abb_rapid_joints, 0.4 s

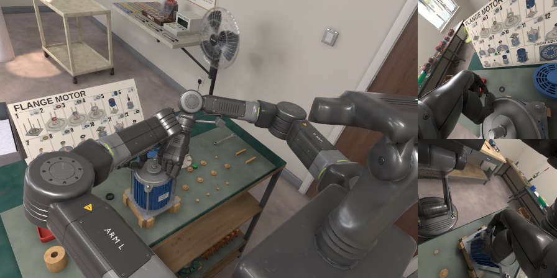R joints 87 28 -84 83 121 -81 -70, 433 -46 1044, 0 0 -100, -56 83 0, 0, tips 17 35 106, 19 56 108, 7 44 70, -9 40 63, -21 39 56. L joints 101 14 -102 88 67 -94 112, 530 54 1043, -2 -1 -100, -78 -62 2, 0, tips 18 -35 106, 18 -57 108, 6 -43 70, -10 -40 63, -21 -39 56. Torso joints 351. Base. Camera -4 337 1664, 52 -59 -62, -64 -75 17
T_ROB_R: MoveAbsJ [87.5,27.8,-83.7,82.8,121.3,-81.3,-70.4], vmax, fine, tool0;
T_ROB_R: g_MoveTo 0.0;
T_ROB_R: Set_thumb [17.3,35.0,105.6];
T_ROB_R: Set_index [18.9,56.1,107.9];
T_ROB_R: Set_middle [6.7,43.7,70.3];
T_ROB_R: Set_ring [-9.5,40.3,62.7];
T_ROB_R: Set_little [-21.4,39.4,56.5];
T_ROB_L: MoveAbsJ [101.1,13.8,-102.5,88.1,67.5,-94.3,112.3], vmax, fine, tool0;
T_ROB_L: g_MoveTo 0.5;
T_ROB_L: Set_thumb [17.7,-34.8,105.8];
T_ROB_L: Set_index [18.4,-57.0,108.0];
T_ROB_L: Set_middle [6.2,-43.4,70.1];
T_ROB_L: Set_ring [-10.1,-39.8,62.7];
T_ROB_L: Set_little [-20.8,-39.1,56.3];
Set_torso [350.6];
Set_base [0.0,0.0,0.0];

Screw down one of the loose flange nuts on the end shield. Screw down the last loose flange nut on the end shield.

T_ROB_R: MoveAbsJ [98.9,40.0,-100.1,105.3,104.3,-46.8,-15.8], vmax, fine, tool0;
T_ROB_R: Set_thumb [18.4,41.2,103.5];
T_ROB_R: Set_index [19.9,48.6,104.3];
T_ROB_R: Set_middle [6.8,43.7,66.8];
T_ROB_R: Set_ring [-10.2,42.1,59.3];
T_ROB_R: Set_little [-20.7,40.2,53.6];
T_ROB_L: MoveAbsJ [101.4,27.5,-103.1,98.2,64.2,-65.0,70.5], vmax, fine, tool0;
T_ROB_L: g_MoveTo 0.0;
T_ROB_L: Set_thumb [18.8,-44.8,100.7];
T_ROB_L: Set_index [20.5,-46.0,101.9];
T_ROB_L: Set_middle [6.2,-43.4,65.2];
T_ROB_L: Set_ring [-10.1,-40.3,58.5];
T_ROB_L: Set_little [-20.9,-39.6,53.3];
Set_torso [352.3];
Set_base [0.0,-0.1,0.0];
